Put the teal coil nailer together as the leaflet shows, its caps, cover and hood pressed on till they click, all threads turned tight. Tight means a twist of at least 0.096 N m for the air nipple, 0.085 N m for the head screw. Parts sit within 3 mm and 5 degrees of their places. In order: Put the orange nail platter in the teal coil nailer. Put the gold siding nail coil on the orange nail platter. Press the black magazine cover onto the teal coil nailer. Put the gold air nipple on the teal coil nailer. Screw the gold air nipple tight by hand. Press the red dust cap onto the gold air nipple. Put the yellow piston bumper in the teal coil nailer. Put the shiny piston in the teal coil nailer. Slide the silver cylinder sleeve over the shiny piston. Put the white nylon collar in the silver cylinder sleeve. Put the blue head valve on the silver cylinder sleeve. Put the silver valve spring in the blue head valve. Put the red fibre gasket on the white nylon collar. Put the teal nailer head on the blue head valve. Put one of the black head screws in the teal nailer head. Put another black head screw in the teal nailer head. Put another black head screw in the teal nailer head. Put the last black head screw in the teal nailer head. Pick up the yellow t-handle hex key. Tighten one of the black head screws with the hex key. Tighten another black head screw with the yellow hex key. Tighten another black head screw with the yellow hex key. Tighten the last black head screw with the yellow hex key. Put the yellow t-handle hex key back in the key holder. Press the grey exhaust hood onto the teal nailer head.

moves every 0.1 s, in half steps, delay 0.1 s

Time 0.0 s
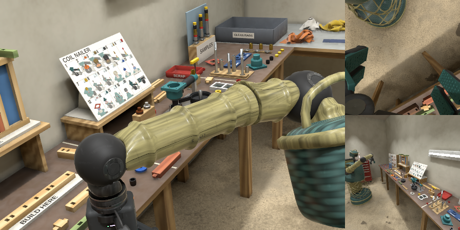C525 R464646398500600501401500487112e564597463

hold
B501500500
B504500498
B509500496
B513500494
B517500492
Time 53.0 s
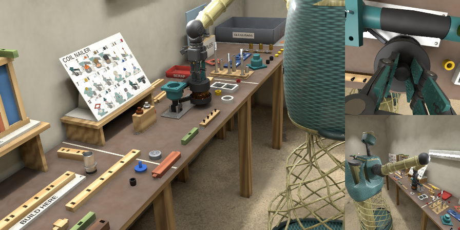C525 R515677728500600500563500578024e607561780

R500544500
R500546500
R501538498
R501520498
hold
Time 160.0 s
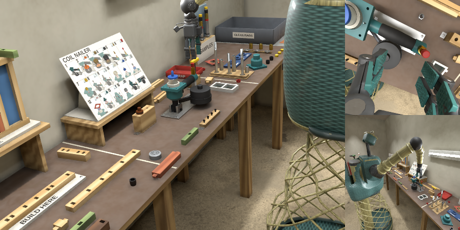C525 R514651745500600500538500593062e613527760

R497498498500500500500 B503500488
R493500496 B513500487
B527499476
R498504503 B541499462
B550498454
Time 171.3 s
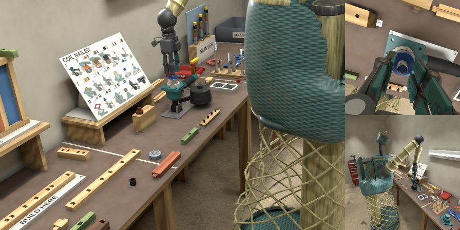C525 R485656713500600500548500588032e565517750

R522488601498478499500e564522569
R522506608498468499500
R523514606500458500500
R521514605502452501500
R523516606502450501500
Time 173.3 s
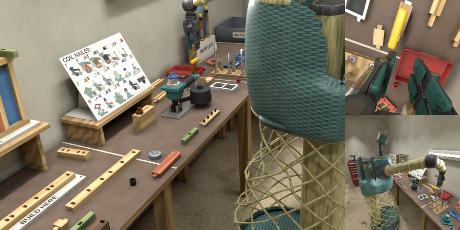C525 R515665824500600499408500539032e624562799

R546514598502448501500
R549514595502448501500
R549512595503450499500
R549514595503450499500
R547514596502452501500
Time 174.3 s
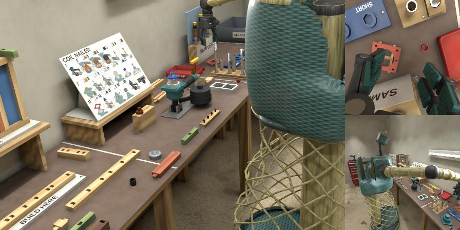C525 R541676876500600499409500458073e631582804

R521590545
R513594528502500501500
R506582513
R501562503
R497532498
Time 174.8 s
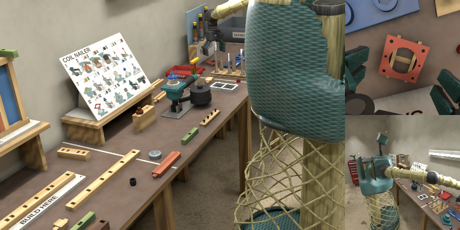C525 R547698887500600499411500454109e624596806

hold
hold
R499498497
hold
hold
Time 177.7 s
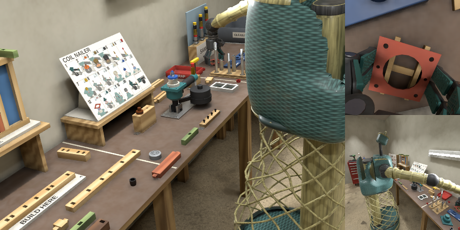C525 R547710887500600500411501453089e621603806

R501494498
R499470497
R499442497500502500500e513462499
R498412492500506500500
R497396483500512500500
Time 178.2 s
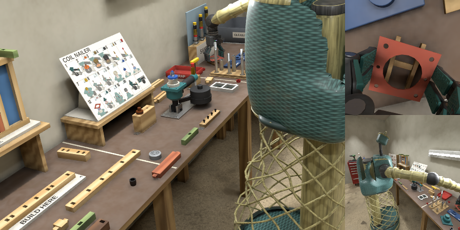C525 R547702887500600500411500455089e623599806

R494392477500520500500
R494396469498528499500
R491406460498532499500
R489416455498536499500
R491428448498538499500
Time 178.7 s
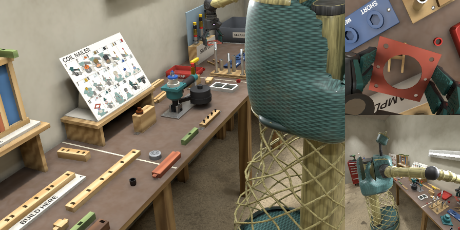C525 R545676879500600500403500476089e632583805

R489436445498538499500
R488444439498536499500
R487450433500536500500
R485456425500538500500
R484458420498538499500
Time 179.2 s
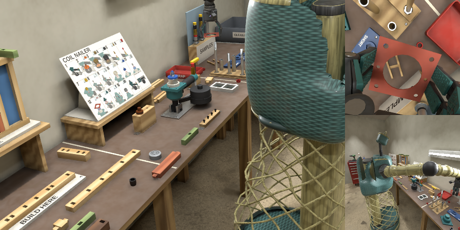C525 R543660863500600501401500511089e640572802

R484466412498536499500
R483472407498536499500
R482478401497538501500
R479480397497538501500
R478484392498536499500e503466488
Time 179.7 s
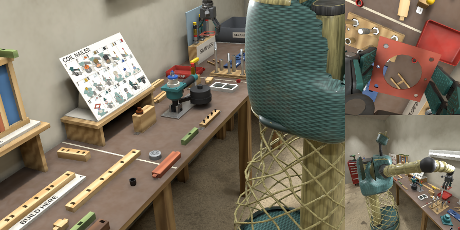C525 R538652839500600500410500544089e646564799

R477486391498536499500
R475486392498538499500
R474486394498538499500
R470486394498536499500
R468486392497536501500
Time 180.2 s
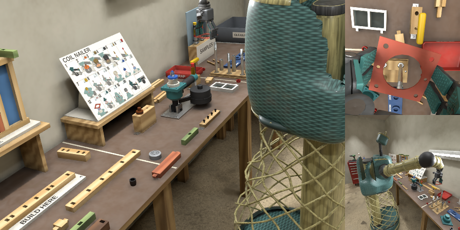C525 R532649811501600501431500572089e645555796

R464486395499538502500
R463486396500538500500
R461486397498536499500
R458484397498536499500
R455486398499536502500
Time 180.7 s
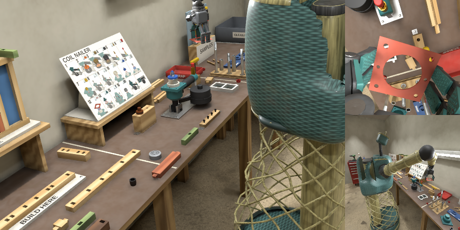C525 R522645783501600500459500591089e635544792

R453486401499536502500
R450486402498538499500
R449486404498538499500
R447486402499536502500
R449486404499536502500
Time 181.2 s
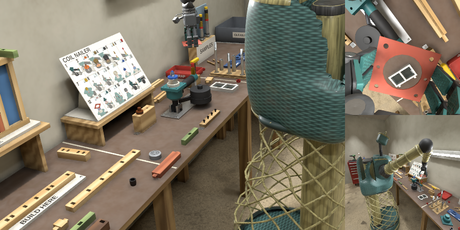C525 R509642757501600500493500600089e615532784

R446486404500536500500
R445486406500538500500
R445486406499536502500
R448490405499534502500
R449506406498532499500
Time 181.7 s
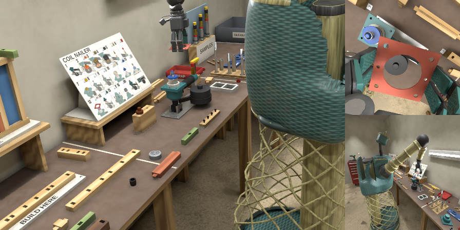C525 R495638731500600501527499596089e593520770

R451526412498530499500
R460556430499524502500
R474576452499518502500
R488574475e441518477
R496558492499502502500e462516489
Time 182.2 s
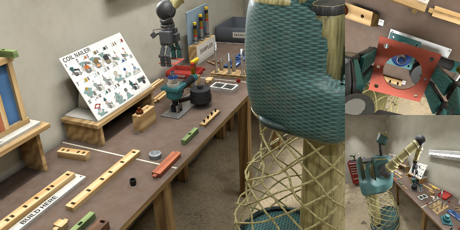C525 R485651712501600500548500588089e571519756

R499532497e482510498
Re496504499
hold
hold
R500500500
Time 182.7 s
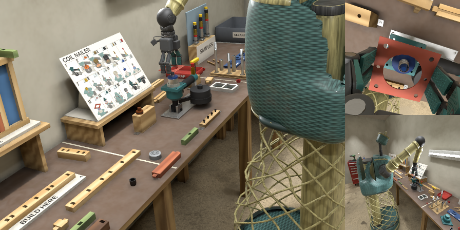C525 R485656712500600500548500588089e565521754

hold
R502502501
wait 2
R499500502
hold
R500500500
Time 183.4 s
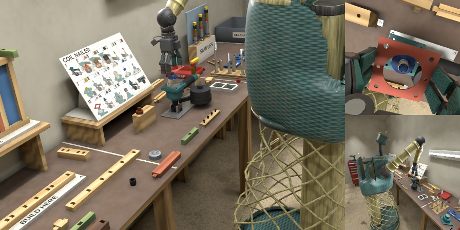C525 R485657712500600500548500588089e565521754

R501504498502502501500
R500510500503502499500
R500522500503500499500
R500534500
R500544500
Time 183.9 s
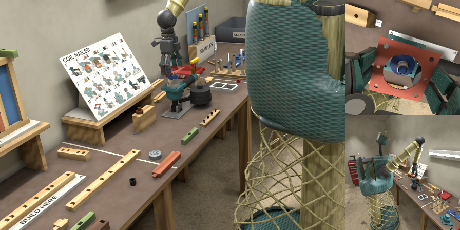C525 R485659712500600501549499587089e563521753

R500548500
R501548498
R501540498
R500526500
hold
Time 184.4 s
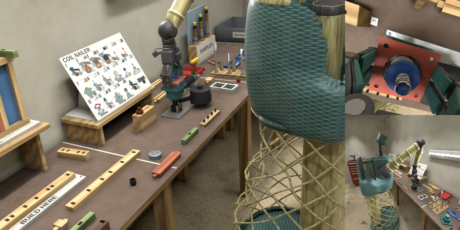C525 R485671713500600501549499587089e556527752

hold
hold
hold
hold
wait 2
R501514498
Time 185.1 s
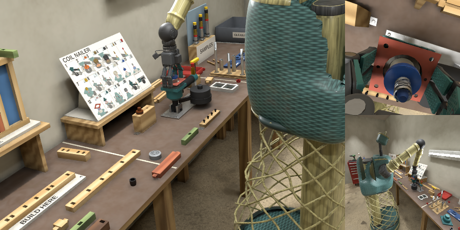C525 R485673713500600501549499587089e556527752

R501526498
R500522500
hold
hold
R500502500
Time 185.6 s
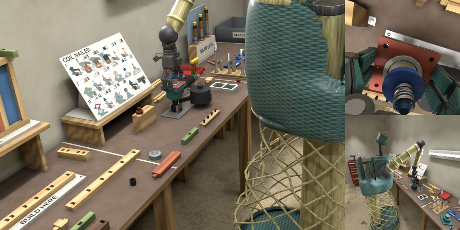C525 R485676712500600501549499587090e554529752

R500498500
R502500501
R501500503
R499500502
R497500501
hold
R497500498
R499500497
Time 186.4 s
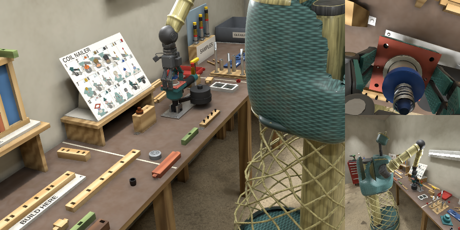C525 R485676712500600501549499587090e554529752

R501500496
R504500498
R506502499
R506502502
R505502503
R502502504
R499502504
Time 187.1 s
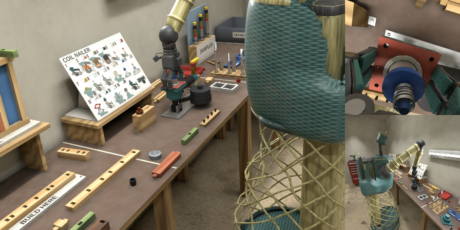C525 R485676712500600501549499587090e554529752

R498502503
R496502502
R496502499
R497502498
R498502499
R502504501
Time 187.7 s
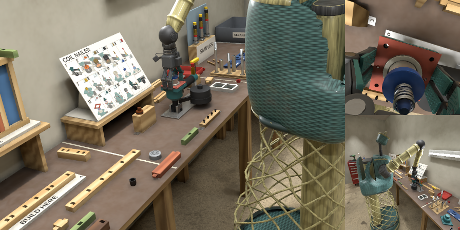C525 R485676712500600501549499587090e554529752

hold
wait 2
R500498500
R500494500
hold
hold
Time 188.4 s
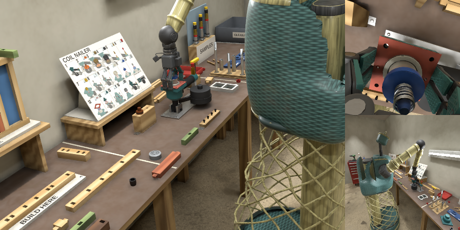C525 R485676712500600501549499587090e554529752

R502496501
R500498500
hold
hold
R500504500
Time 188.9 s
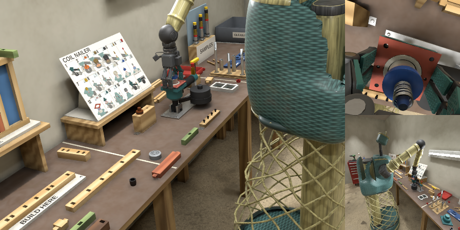C525 R485675713500600501549499587089e554529752

R500510500
hold
hold
R500504500
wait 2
R500502500
R500498500
R502500501
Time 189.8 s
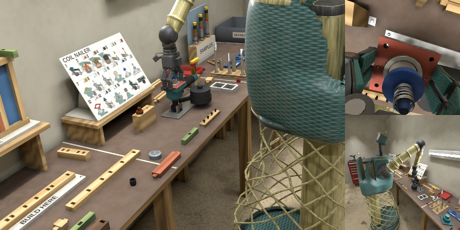C525 R485676712500600501549499587089e554529752

R501500503
R499500502
R497500501
hold
R497500498500500500500
R501500496
hold
R505500496
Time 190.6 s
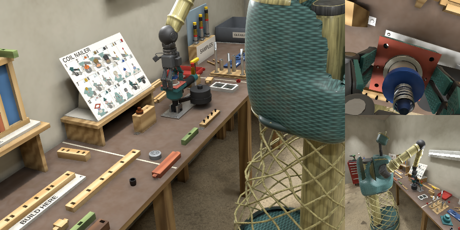C525 R485676712500600501549499587089e554529752

R506500499
R504500501
R502502504
R501502506
R498502506
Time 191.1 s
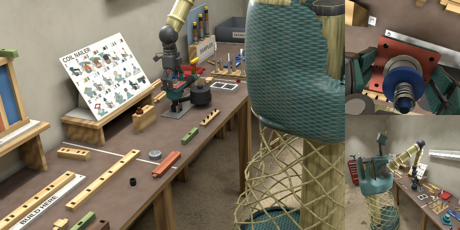C525 R485676712500600501549499587089e554529752

R495502504
R493502503
R496502499
R497502498
R498502499
R502504501
